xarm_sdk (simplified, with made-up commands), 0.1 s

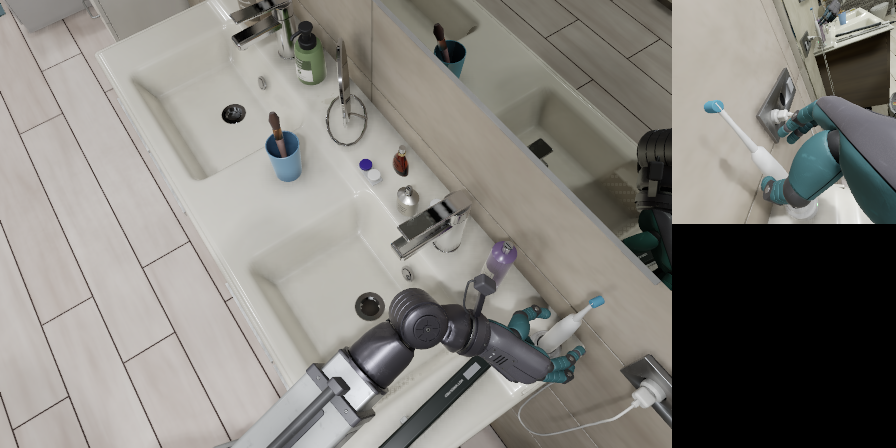R 412 -539 173, 53 -70 -47, -81 -58 -4, 53, tips 15 14 122, 23 82 123, 6 82 123, -8 32 77, -18 32 69. Camera 166 -280 985, 44 10 -89, 10 -99 -6
arm.set_servo_cartesian([412.5, -539.0, 173.2, -174.8, -61.7, -59.0])
arm.set_gripper_position(487)
arm.move_thumb(14.8, 13.6, 121.8)
arm.move_index(23.5, 81.7, 122.9)
arm.move_middle(6.3, 82.1, 122.5)
arm.move_ring(-8.3, 31.5, 77.4)
arm.move_little(-18.1, 31.7, 69.2)

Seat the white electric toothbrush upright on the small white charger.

arm.set_servo_cartesian([402.4, -524.2, 206.4, -174.8, -61.7, -59.0])
arm.set_gripper_position(533)
arm.move_thumb(15.2, 10.3, 121.8)
arm.move_index(23.5, 84.5, 122.9)
arm.move_middle(6.3, 84.1, 122.5)
arm.move_ring(-8.3, 31.5, 77.3)
arm.move_little(-17.9, 32.1, 70.1)
